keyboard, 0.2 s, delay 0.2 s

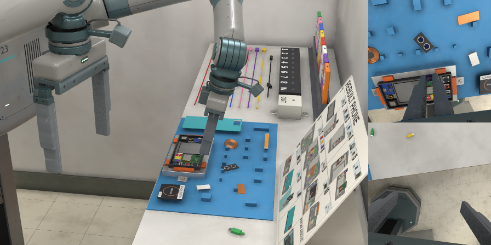R -174 454 847, 0 100 0, -43 0 -90, 128. L 48 712 1308, -21 98 4, -16 0 -99, 12. Base. Camera 768, 0 44 90, 100 1 0

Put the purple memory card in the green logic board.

L> a10 f2 s1 x2
